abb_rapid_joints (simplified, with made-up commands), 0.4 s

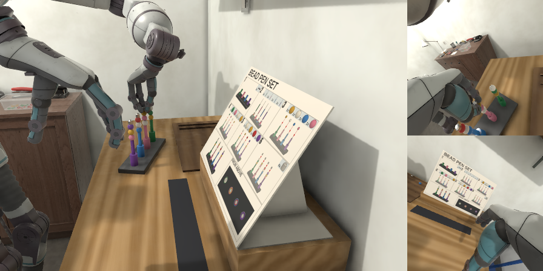R joints 67 85 -75 136 -136 60 -118, 489 -349 288, 0 0 -100, 100 0 0, 119, tips 21 -14 152, 30 130 154, 6 130 155. L joints 87 40 -104 104 98 -103 -145, 494 205 176, 0 1 -100, 86 -51 -1, 0, tips 24 -47 152, 35 -71 156, 8 -61 152. Torso joints 565. Base. Camera 720 -845 482, -1 93 -37, 100 1 -1
T_ROB_R: MoveAbsJ [66.7,85.4,-74.8,135.9,-135.5,60.4,-117.6], v10, fine, tool0;
T_ROB_R: g_MoveTo 119.0;
T_ROB_R: Set_thumb [21.3,-13.6,151.9];
T_ROB_R: Set_index [29.9,129.6,153.6];
T_ROB_R: Set_middle [5.7,130.3,154.5];
T_ROB_L: MoveAbsJ [87.3,40.4,-103.9,104.0,98.3,-103.1,-144.8], v10, fine, tool0;
T_ROB_L: g_MoveTo 0.0;
T_ROB_L: Set_thumb [24.2,-46.9,152.2];
T_ROB_L: Set_index [34.9,-71.3,155.6];
T_ROB_L: Set_middle [8.0,-61.3,151.6];
Set_torso [565.5];
Set_base [0.0,0.0,0.0];

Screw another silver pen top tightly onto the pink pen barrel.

T_ROB_R: Set_thumb [21.2,-13.5,151.9];
T_ROB_R: Set_index [30.0,129.5,153.6];
T_ROB_L: MoveAbsJ [86.5,41.3,-102.7,103.0,100.5,-101.7,-140.9], v20, fine, tool0;
T_ROB_L: g_MoveTo 9.7;
T_ROB_L: Set_thumb [23.7,-40.8,152.2];
T_ROB_L: Set_index [34.4,-78.1,155.2];
T_ROB_L: Set_middle [8.5,-70.9,152.4];
Set_base [0.1,0.1,0.0];
